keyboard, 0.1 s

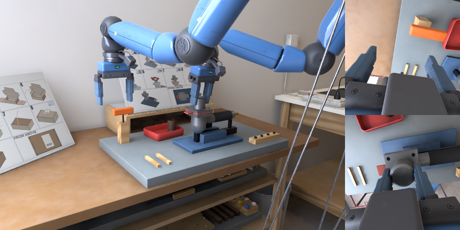R 99 222 1010, -11 98 16, 83 0 56, 43. L -185 217 967, 0 100 0, 83 0 55, 94. Base. Camera 419, 1 27 96, 100 -2 0

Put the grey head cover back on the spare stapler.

R> z17
